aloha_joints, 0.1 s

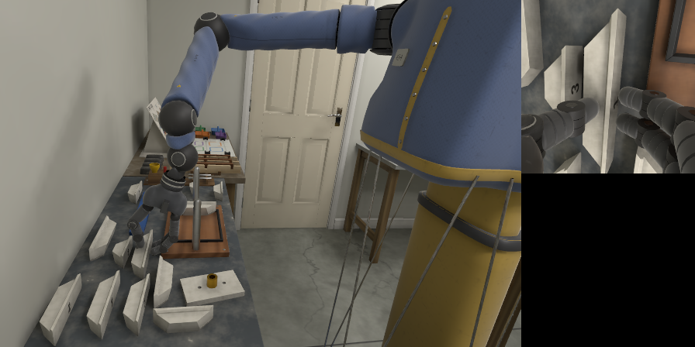R joints 87 27 -121 103 -53 -28 -17, 762 -104 51, 33 0 -95, -95 1 -33, 18, tips 0 -21 176, 15 20 178, -15 20 178. Torso joints 899. Camera 671 725 551, -22 -92 -33, -97 20 9
[1.524, 0.473, -2.116, 1.802, -0.929, -0.489, -0.293, 0.12, 0.000, -0.021, 0.176, 0.015, 0.020, 0.178, -0.015, 0.020, 0.178, 0.899]

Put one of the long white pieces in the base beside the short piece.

[1.524, 0.473, -2.116, 1.802, -0.928, -0.489, -0.293, 0.08, 0.000, -0.016, 0.176, 0.015, 0.015, 0.178, -0.015, 0.015, 0.178, 0.899]
